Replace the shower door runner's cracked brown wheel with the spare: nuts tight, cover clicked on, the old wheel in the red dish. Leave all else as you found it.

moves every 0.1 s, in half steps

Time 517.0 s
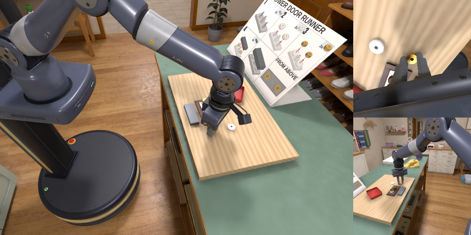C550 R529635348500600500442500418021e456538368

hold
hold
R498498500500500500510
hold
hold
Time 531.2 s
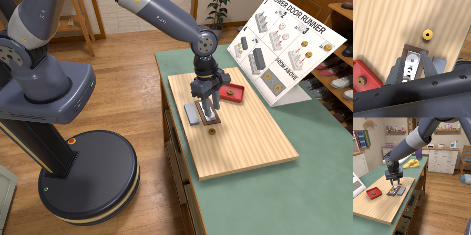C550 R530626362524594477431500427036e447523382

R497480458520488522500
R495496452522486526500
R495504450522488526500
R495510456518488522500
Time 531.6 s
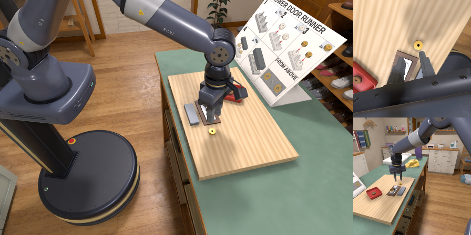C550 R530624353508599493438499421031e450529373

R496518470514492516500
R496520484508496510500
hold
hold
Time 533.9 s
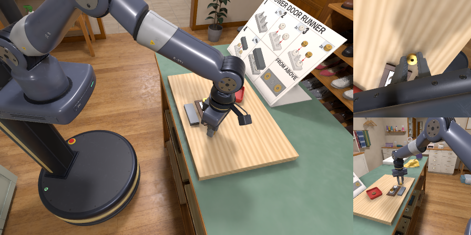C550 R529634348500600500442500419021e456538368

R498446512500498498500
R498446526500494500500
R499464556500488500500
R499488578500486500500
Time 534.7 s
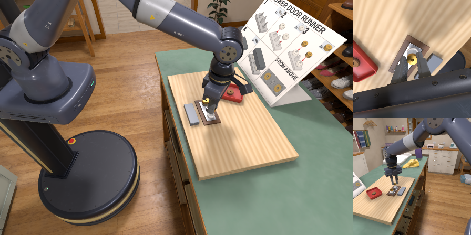C550 R530626365500600500451500413021e454532377

hold
hold
R496504498
R496508498
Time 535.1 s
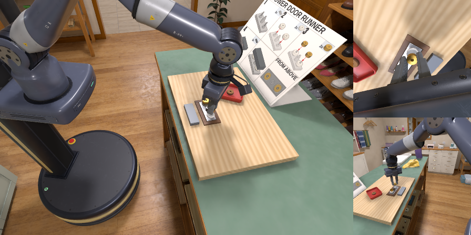C550 R529627365500600500451500413021e454532377

R498508498
R498508500
R498508500
R498506500
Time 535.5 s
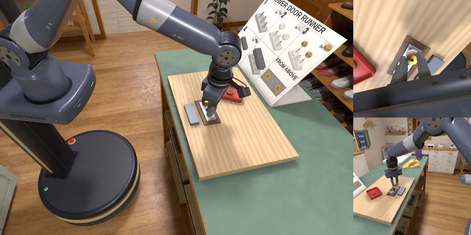C550 R529629365500600500451500413021e454532377

hold
R498500500
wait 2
R498500500500546502500
R498500500500592502500
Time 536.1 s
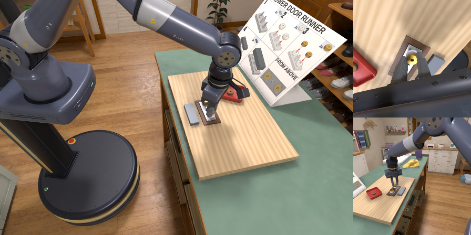C550 R529629365500600500440500420021e455533377

R498500500498608500500
R498500500498612500500
R500500500498612500500
R500502500498610500500
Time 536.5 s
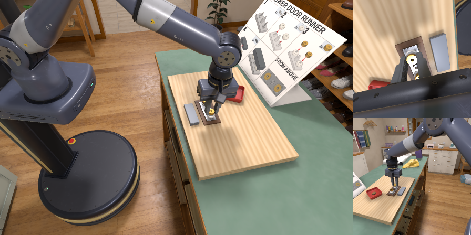C550 R529629364500600500400500491021e454533377

R500502500498608500500
R500502500500610500500
R500502500500610500500
R500502500498612500500
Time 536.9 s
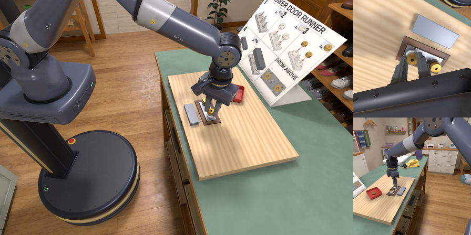C550 R529629365500600500425500566021e455533377

R500502500498612500500
R500502500498612500500
R502502498500610500500
R502502498500610500500
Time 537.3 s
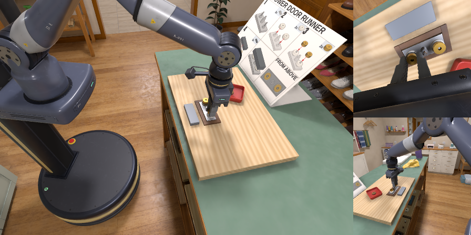C550 R529629365499600500499500600021e455533377

R502502498498610500500
R502502498498610500500
R500502498498612498500
R500500498498610498500
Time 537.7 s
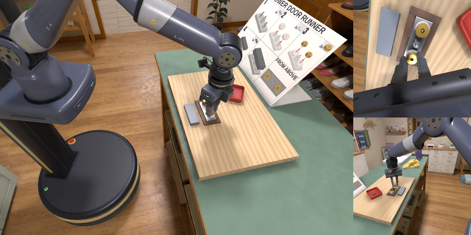C550 R529629364500600500573500568020e455533377

R498500500498612500500
R500500500498610502500
R500500500498610500500
R500500500498610500500
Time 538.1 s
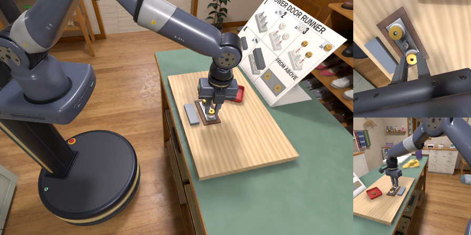C550 R529629364500600500600500491020e455533377

R500500500498610500500
R500500500498596500510
R500500500500520498506
R500500500502436498500
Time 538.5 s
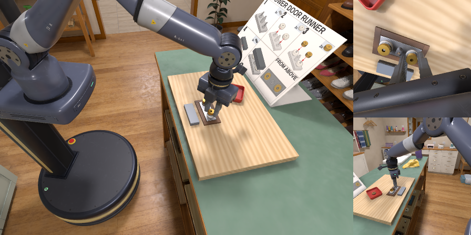C550 R529630365500600500581500441026e455533377

R498498498502396498500
R498498498502390498500
R498498500500390500500
R498498500500388500500
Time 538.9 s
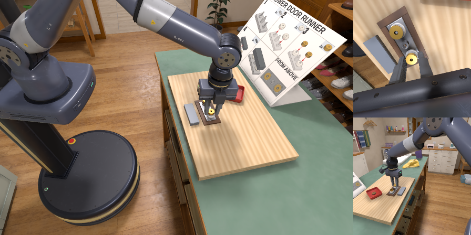C550 R529630364500600500598500517026e455533377

R498498500502390500500
R498498498502390500500
R498498500502388498500
R498498500502388498500
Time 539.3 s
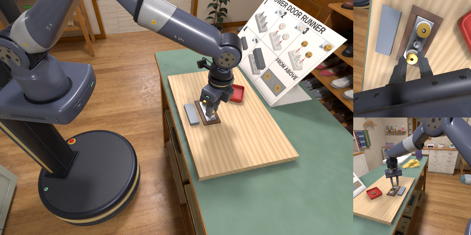C550 R529630365500600500554500584026e455533377

R498498500502388500500
R498498500502392500500
R498498500502390500500
R498498498500390498500
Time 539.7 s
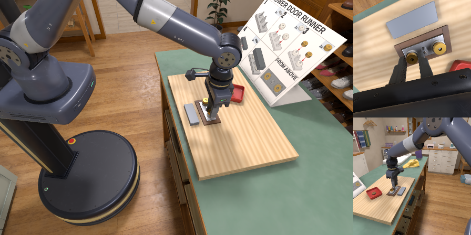C550 R529629365500600500474500596026e455533377

R498500498500390498500
R498498500502390500500
R498498500502388500500
R498498500502390500500
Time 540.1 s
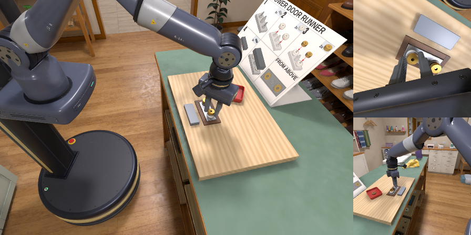C550 R529630364500600500411500546026e455533377

R498498500502390498500
R498498500502388498500
R498498498500390498500
R498498500500390500500
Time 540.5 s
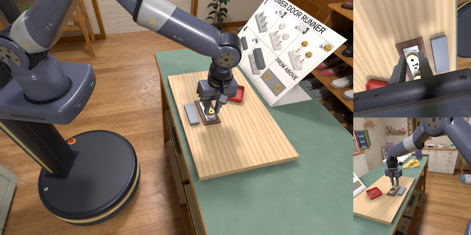C550 R529629364500600500406500465026e454533377

R498498500502388500500
R500498500502398500500
R498498498502436498500
hold
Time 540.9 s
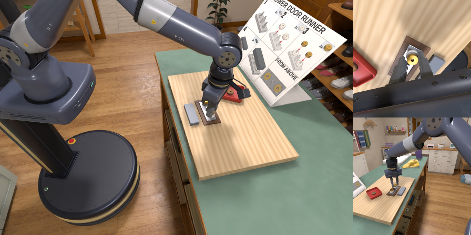C550 R529629365500600500450500413026e455533377

R498498500500498500500
hold
hold
R498500498500546500490
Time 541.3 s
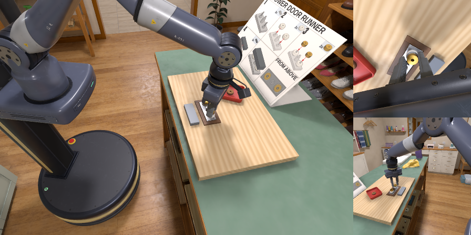C550 R529629365500600500451500413026e455533377

R498500498498592500500
R498498500498608500500
R498498500498610500500
R498498500498610500500
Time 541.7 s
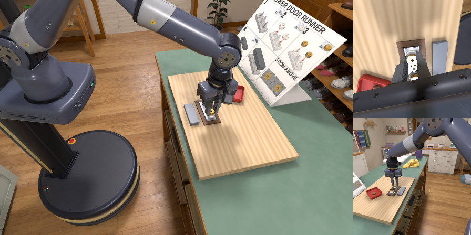C550 R529629364500600500405500470020e455533377

R500498500498610500500
R500498500498610500500
R500498500498610500500
R500500500498610500500
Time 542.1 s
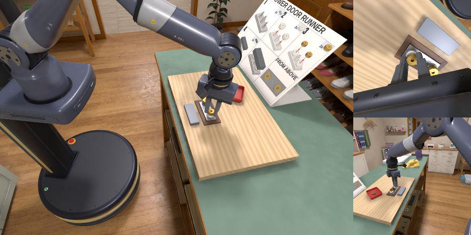C550 R529629364499600500413500550020e455533377

R500500500498610500500
R500500500498610498500
R502500500498608498500
R502500498500612500500
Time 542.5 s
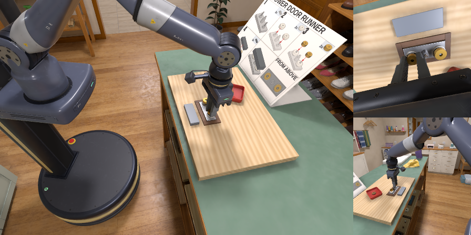C550 R529629365499600500478500597020e455533377

R502500498500612500500
R502500498498612498500
R502500498498610498500
R500500498498610498500
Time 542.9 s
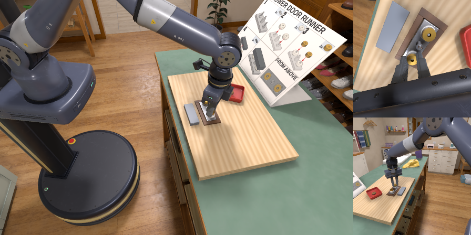C550 R529629365499600500557500582020e455533377

R500500498498612500500
R500500498498610500500
R500500498500610500500
R500500498498610500500
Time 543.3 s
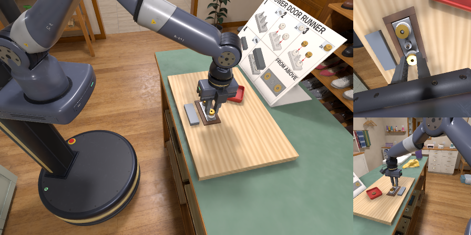C550 R529630365500600500599500513020e455533377

R500500498498610500500
R498500498498610500500
R498500498498596500510
R498500498500518500506
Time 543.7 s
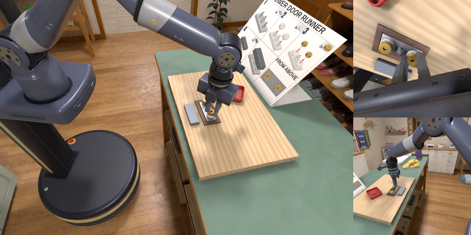C550 R529630365500600500579500438023e455533377

R498498498502436500500
R498498498502396498500
R498498500502390498500
R498498500502388500500
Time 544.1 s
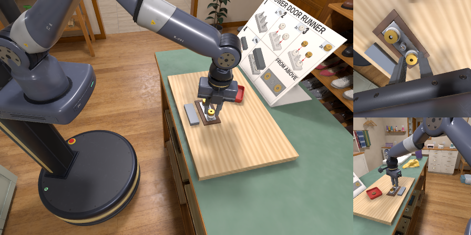C550 R529630364500600500600500496026e455533377

R498498500500390500500
R498500500500390498500
R498498500502388498500
R498498500502392500500
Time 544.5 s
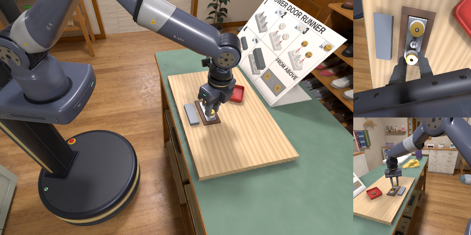C550 R529630365500600500569500572026e455533377

R498498500502392500500
R498498500502390500500
R498498498500390500500
R498500498500390498500
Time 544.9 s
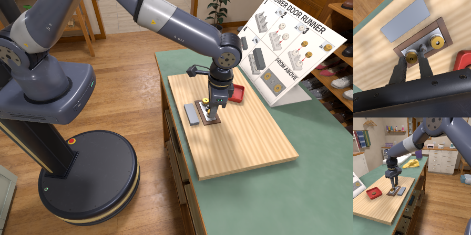C550 R529630364500600500495500600026e455533377

R498500500502388498500
R498498500502390500500
R498498500502390500500
R498498500502388500500
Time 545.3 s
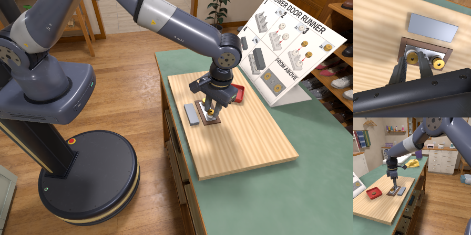C550 R529630365500600500422500563026e455533377

R498498498500390498500
R498498500500390498500
R498498500502390500500
R498498500502392500500
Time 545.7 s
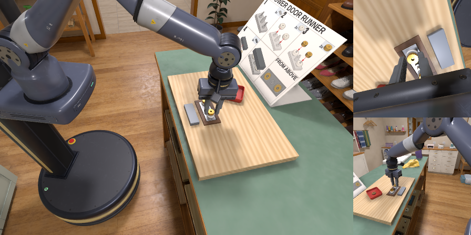C550 R529630365500600500401500485026e455533377

R498500498502390498500
R498498500502388498500
R498498500502396500500
R498498500500436500500
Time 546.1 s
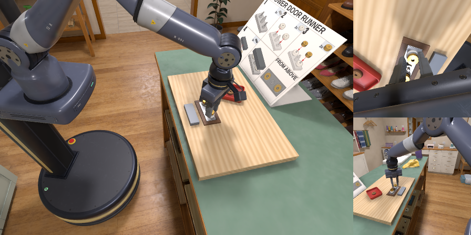C550 R529630365500600500443500418026e455533377

hold
hold
hold
R498498500500546500490
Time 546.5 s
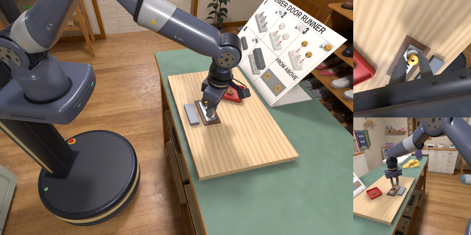C550 R529630365500600500451500413026e455533377

R498498500500592500500
R498498498498608500500
R500498500498608500500
R500500500498612500500
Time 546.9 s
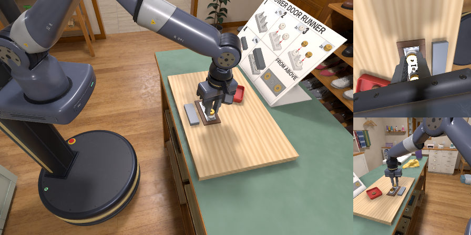C550 R529630364500600500405500469020e455533377

R500500500498612500500
R500500500498610500500
R500500500500610500500
R500500500500610500500
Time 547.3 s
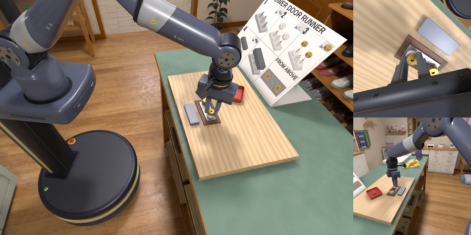C550 R529630365500600500414500550020e455533377

R500500500498610500500
R500500500498612500500
R500500498498610500500
R500500498498608500500
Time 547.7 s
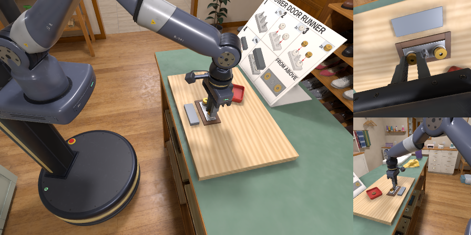C550 R529630365500600500479500598020e455533377

R500500498498608500500
R500500498500610500500
R500500498500610498500
R500500498498612500500
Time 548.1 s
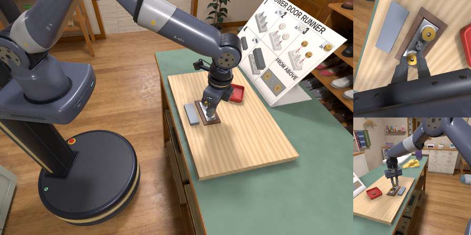C550 R529630365500600500558500581020e455533377

R500500500498610500500
R500500498498610500500
R500500498498610500500
R500500498498610500500
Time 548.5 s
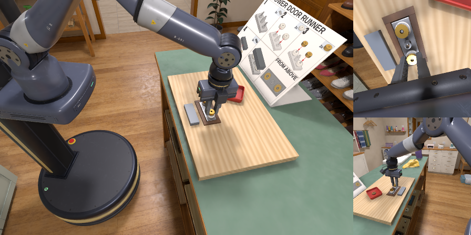C550 R529630365500600500599500512020e455533377

R498500498498610500500
R498500498498612500500
R498500498500596500510
R498500498500518500506
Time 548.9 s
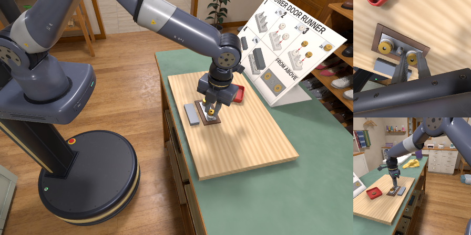C550 R529630365500600500579500438025e455533377

R498500500500436500500
R498498502502398500500
R498498500502390500500
R498498498502388498500
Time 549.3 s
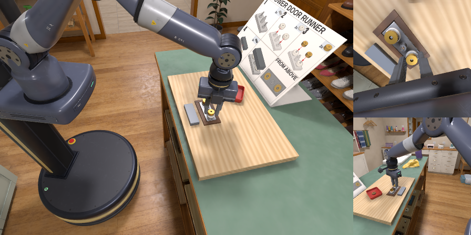C550 R529630364500600500600500497026e455533377

R498498500502390498500
R498498500502390500500
R498498500500388500500
R498498500502390498500
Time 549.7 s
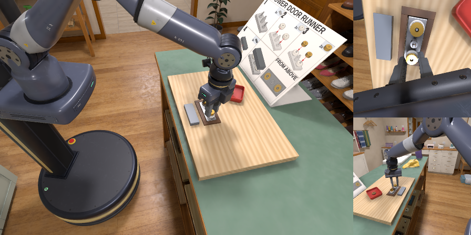C550 R529630364500600500570500571026e455533377

R498498500502390500500
R498498498502390500500
R498500500502390500500
R498498498502388498500
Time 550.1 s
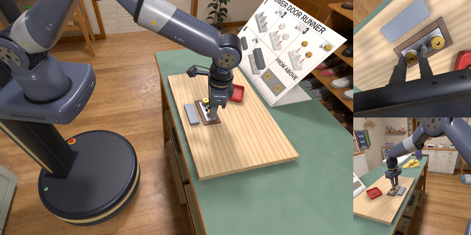C550 R529630364500600500495500600026e455533377

R498498500500388498500
R498498500500392498500
R498500500502390500500
R498500498502388500500
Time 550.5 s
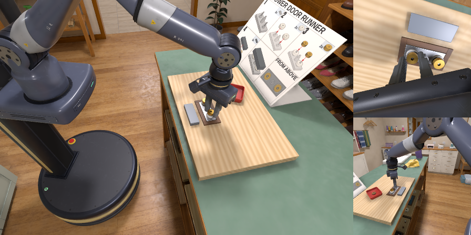C550 R529630365500600500423500564026e455533377

R498498500502388500500
R498498500502390500500
R498498500502388498500
R498498498502390498500
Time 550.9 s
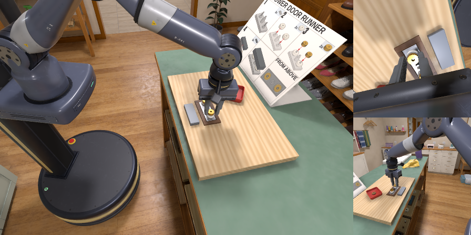C550 R529630365500600500401500485026e455533377

R498498500500390498500
R498500500500392498500
R498498500502396500500
R498498498502434500500
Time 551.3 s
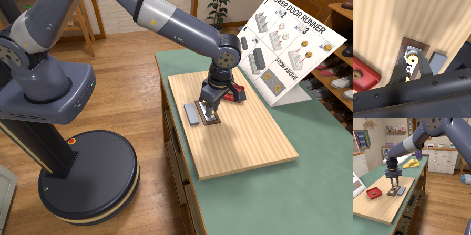C550 R529630365500600500442500418026e455533377

hold
R498498500
R498498500500500500500
hold
R498498500500504500487
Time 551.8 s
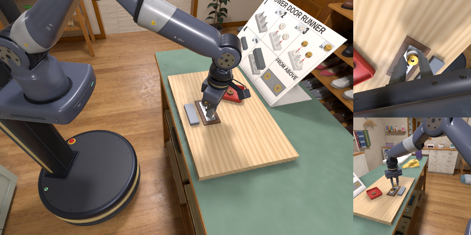C550 R529630364500600500451500413026e455533377

R498498500500518500500
R498498500500538500500
R498498500498568500500
R498498500498592500500
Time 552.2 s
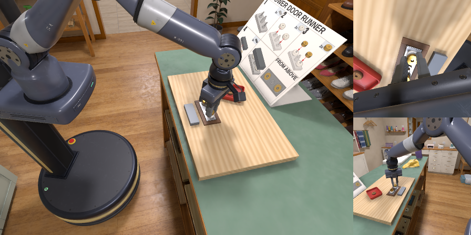C550 R529630364500600500428500431020e455533377

R500498500498602500500
R500500500498606500500
R498500500498606500500
R500500500498604500500
